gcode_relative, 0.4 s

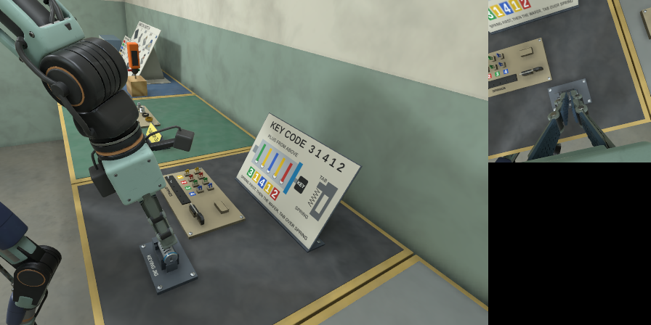R 605 -161 78, 24 13 -96, 49 -87 1, 8. Camera 698 -536 437, 7 87 -49, 100 -3 9

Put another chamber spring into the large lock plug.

G91 G1 X-7.1 Y47.1 Z9.1 A0.0 B0.0 C0.0 S9.0
